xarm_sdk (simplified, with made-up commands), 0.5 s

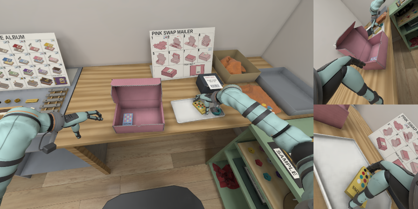R 541 -329 796, 0 0 -100, 93 37 0, 81, tips 13 -10 103, 18 89 104, 3 87 105. L 427 211 893, 9 -11 -99, -65 75 -14, 81, tips 12 13 102, 17 -90 104, 4 -92 104. Base. Head -8 43. Camera 146 -12 1350, 62 -10 -78, -14 -99 2
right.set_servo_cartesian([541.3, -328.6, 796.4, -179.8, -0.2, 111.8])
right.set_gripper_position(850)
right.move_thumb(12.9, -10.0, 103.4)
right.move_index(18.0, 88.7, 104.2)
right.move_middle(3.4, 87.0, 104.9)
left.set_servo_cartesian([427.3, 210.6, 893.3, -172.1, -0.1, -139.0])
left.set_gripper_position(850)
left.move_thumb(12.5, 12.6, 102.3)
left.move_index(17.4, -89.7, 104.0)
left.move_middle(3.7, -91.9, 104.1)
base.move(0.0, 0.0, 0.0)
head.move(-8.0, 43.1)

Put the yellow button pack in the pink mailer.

right.set_servo_cartesian([541.7, -328.8, 804.6, -179.8, -0.2, 111.8])
right.set_gripper_position(709)
right.move_thumb(12.8, 5.5, 106.8)
right.move_index(17.0, 79.7, 107.3)
right.move_middle(3.4, 80.1, 105.4)
left.set_gripper_position(845)
left.move_thumb(12.5, 12.7, 102.2)
left.move_index(17.4, -91.1, 103.2)
left.move_middle(3.7, -91.4, 103.9)
base.move(0.0, 0.1, 0.0)
